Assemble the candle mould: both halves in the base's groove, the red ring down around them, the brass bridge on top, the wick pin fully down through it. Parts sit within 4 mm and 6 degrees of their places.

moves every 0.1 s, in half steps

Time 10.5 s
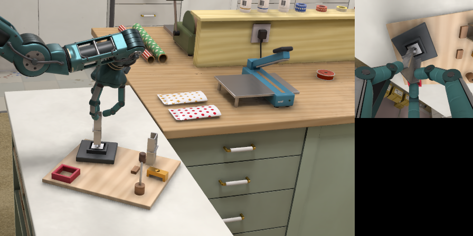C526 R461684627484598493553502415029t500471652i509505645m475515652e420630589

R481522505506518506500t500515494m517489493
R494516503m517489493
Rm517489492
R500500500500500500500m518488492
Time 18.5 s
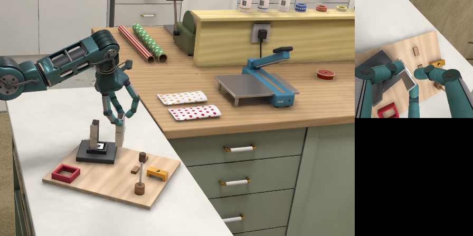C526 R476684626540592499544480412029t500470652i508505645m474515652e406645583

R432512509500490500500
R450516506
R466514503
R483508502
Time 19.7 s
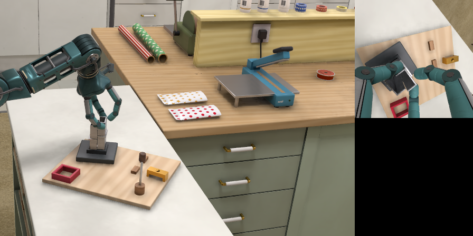C526 R466689627539592500546481413029t500470652i508505645m474515652e396651581

R498510499
R498514499
R498514499
R500510500
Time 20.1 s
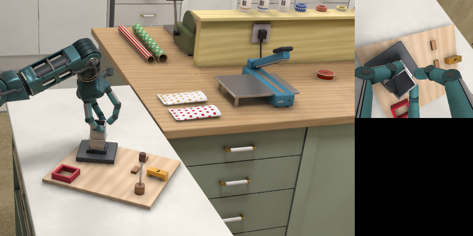C526 R466691627539592500546481413029t500470652i508505645m474515652e396651580

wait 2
Rt500508497m510494496
Rt500501500m501500500
Rt500499500i501501500m499500500
Rt500499500i502501500m499501500
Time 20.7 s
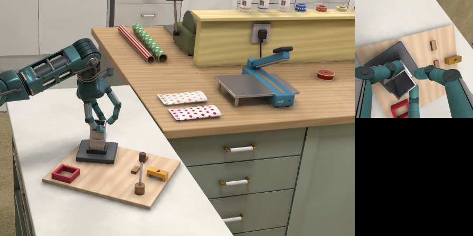C526 R466691627539592500546481413032t500469652i508505645m473516652e396651580

Rt500498500i503502501m499501500
Rt500497500m498501500
Rt500492500i514508504m493504500
Ri518511505m494503500
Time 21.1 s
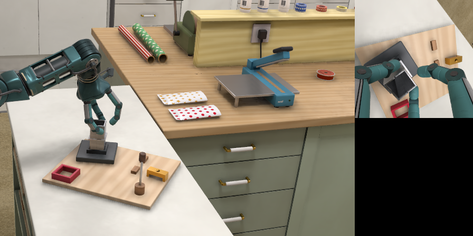C526 R466692627539592500546481413046t500463652i517510648m468518653e396651580

Rt500497500i517510505m497502500
Rt500501500i511506503
Ri506504502m501499500
hold
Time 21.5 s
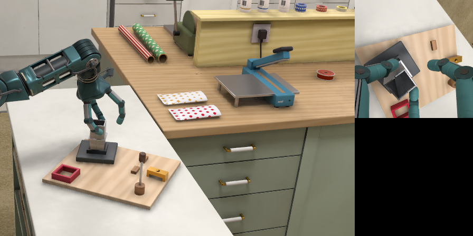C526 R466692627539592500546481413058t500462652i531518652m467519653e396651580

hold
R500478500t500494500i506504500m495503500
R498458496500502500500t500489500i510506500m491505500
R489454487501512505500
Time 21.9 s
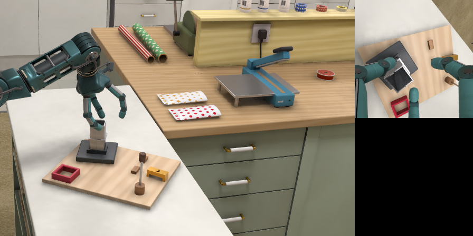C526 R466687627539592500545481413069t500456652i537521652m463521653e396651581

R482460475501522510500t500495500
R475468467502528513500
R474478461503532515500
R473486459504532516500
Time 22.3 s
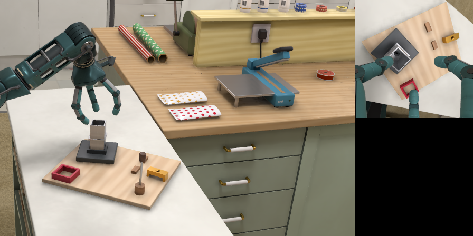C526 R460680618528596495526487404080t500452652i542524652m458524653e396652579

R472492458504532516500
R472496458505532515500
R470500457505532515500
R471504455505532515500
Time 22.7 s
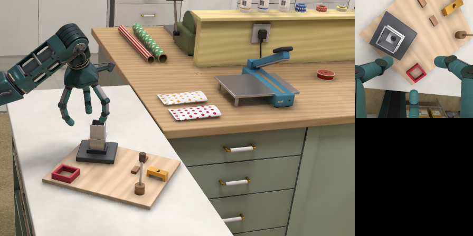C526 R453679609515599494503493400080t500452652i542524652m458524653e392654574

R471506455506532513500
R471506455506532513500
R471506455506532513500
R473508456507530511500
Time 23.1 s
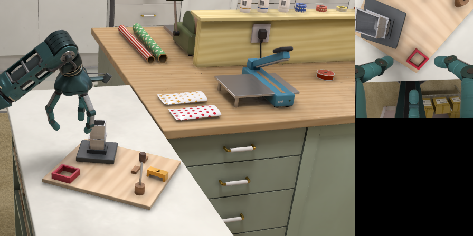C526 R446681599504600497479498402080t500452652i542524652m458524653e387657569

R475510460508526510500
R484516472505518508500
R492522486502510504500
R496516495
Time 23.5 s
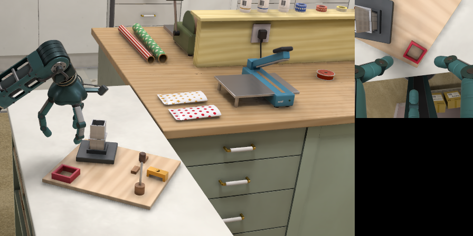C526 R443684594500600501468500405080t500452652i542524652m458524653e381658565

hold
hold
R500502500
R500510500e500508500
R500524500500502500500e500524500
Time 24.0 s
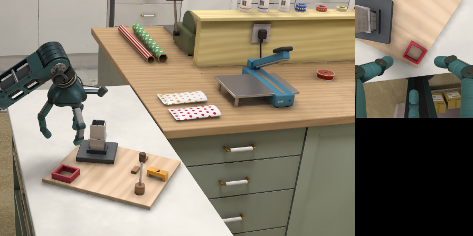C526 R443685594500600500468500405080t500452652i542524652m458524653e380659565

R500538500e500538500
R500548500e498544499
R500552500e496544500
R500546500e498542499
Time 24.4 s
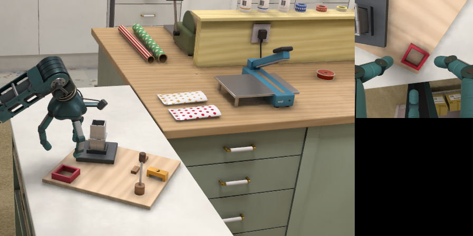C526 R443696594500600500467500406080t500452652i542524652m458524653e380668565

R500540500e500540500
R500538500e502540501
R500542500e500540500
R500538500e502540501
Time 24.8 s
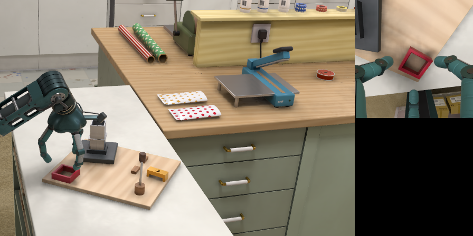C526 R443705594500600500467500406080t500452652i542524652m458524653e379677565

R500526500e508538502
hold
hold
hold
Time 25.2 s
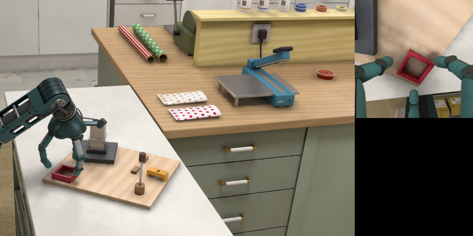C526 R443708594500600500467500406080t500452652i542524652m458524653e380682565

hold
hold
R500514500
R500526500
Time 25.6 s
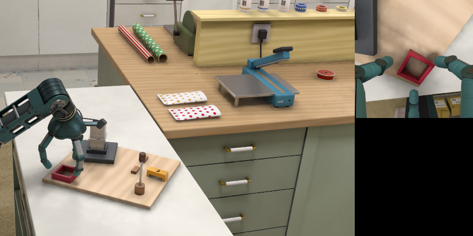C526 R443709594500600500467500406080t500452652i542524652m458524653e380682565

R500528500
R500524500
R500514500
R500506500
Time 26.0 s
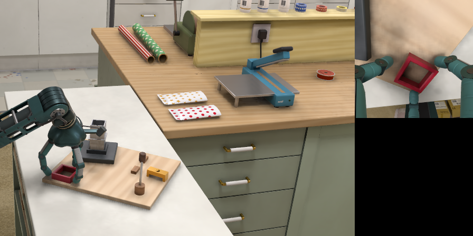C526 R443714594500600500467500406080t500452652i542524652m458524653e378683565

hold
hold
Rt500503500i498499500m502499500
Rt500508500i493496500m507496500
Rt500512500i490494500m510494500
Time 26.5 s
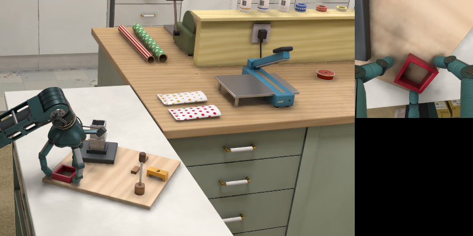C526 R443714594500600500467500406074t500455652i540523652m460523653e378683565

Rt500512500i490494500m511494500
Rt500511500m507496500
Rt500503499i493496498m507496498
R500500500t500508496i482490493m518490493
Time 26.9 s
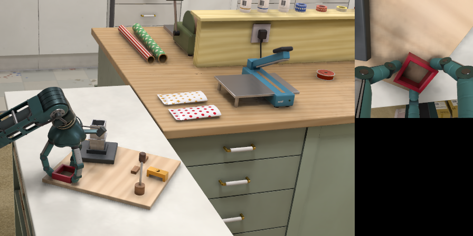C526 R443714594500600500467500406059t500467653i535520653m465520653e378683565

R500498500t500517492i471483487m529483487
R500482500t500518493i470483487m530483486
R500468500t500516494i470483487m530483486
R500464500
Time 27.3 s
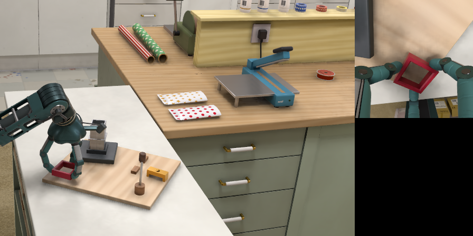C526 R443711594500600500467500406056t500469651i534520652m467519652e379682565

R500468500
R500480500
hold
hold
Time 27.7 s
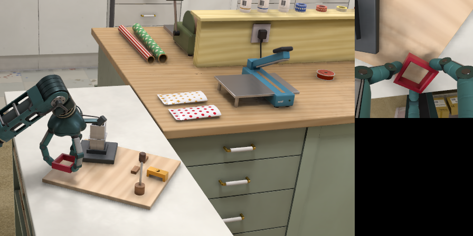C526 R443706594500600500467500406056t500469651i534520652m467519652e381682565

hold
R505484512500496500500
R508466526500490500500
R514450539501486498500
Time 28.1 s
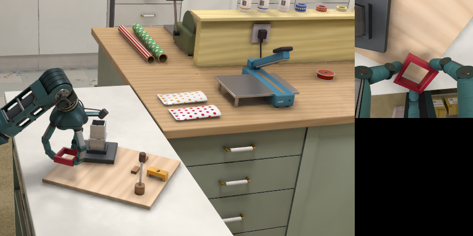C526 R444701598500600500472500404056t500469651i534520652m467519652e384681567

R518438548501484498500
R523432560501482498500
R528434567500480500500
R536448572497478501500
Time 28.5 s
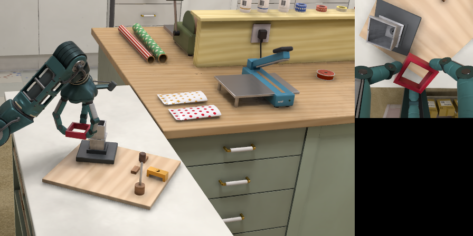C526 R449687611501600500486500401056t500469651i534520652m467519652e398675575

R543464576497478501500t500515494i469484486m530484486
R544484575497482501500i469484486m530484486
R540498566497484501500i469484486m530484486
R527512541497490501500i469484486m530484486
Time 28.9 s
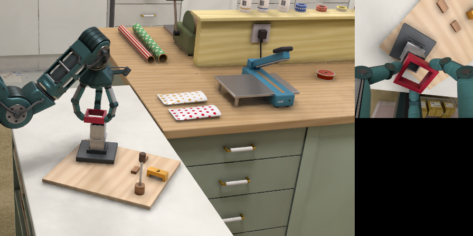C526 R458684625500600498498498400056t500469650i534519652m467519652e410665585

R514522520500496500500i469484486m531484486
R503516506i469484486m531484486
R500506500501498498500i469484486m531484486
Ri469484486m531484486
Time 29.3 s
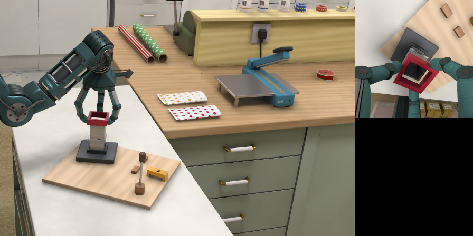C526 R459687628500600497501497400056t500469650i534519652m467519652e410664586

Ri469484486m531484486
Ri469484486m531485486
R501504498500502500500i469484486m531485486
R501512498i469484486m531485486
R501524498i469484486m531485486
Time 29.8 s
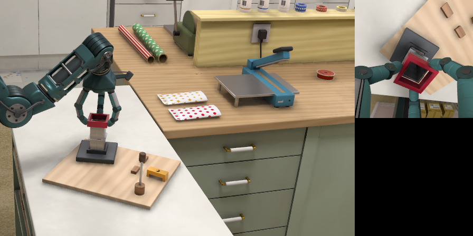C526 R460689628500600497500497400056t500469650i534519652m467519652e409665586

R500532500i469484486m531485486
R498540499i469485487m531485487
R500548500t500514495i469485487m531485487
R500544500i469485487m531485487
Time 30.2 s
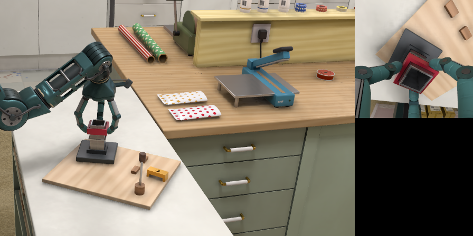C526 R460696628501600498500498400055t500469650i534519652m467519652e407667585

R500536500i469485487m531485487
R500534500i469485487m531485487
R500530500i469485486m531485486
R500522500i469485486m531485486
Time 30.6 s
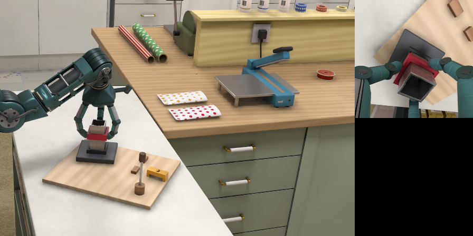C526 R460699628501600498500498400055t500469650i534519652m467519651e406668584

Rt500516494i471483487m529483487
hold
hold
R500512500t500508498i484491496m516491496
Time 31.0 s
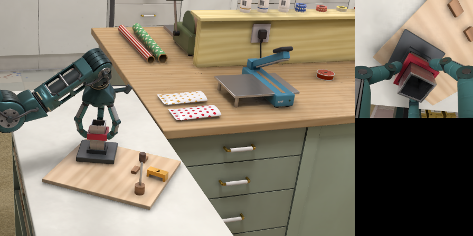C526 R460699628501600498500498400055t500470650i534519651m467519651e406668584

R500504500t500499500i499500500m501500500
R500502500i501500500m499500500
Rt500499500i501500500m499500500
Rt500498500i501501500m499500500
